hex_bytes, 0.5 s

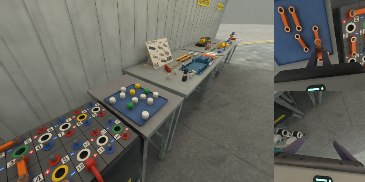R 492 255 210, 0 100 0, 99 0 13, 128. L -596 382 11, -1 100 0, 74 1 67, 17. Base. Camera 463, 0 54 84, 100 0 0

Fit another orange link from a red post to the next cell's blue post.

8008008008008008000007D1DC98068098037A7FF0800800800
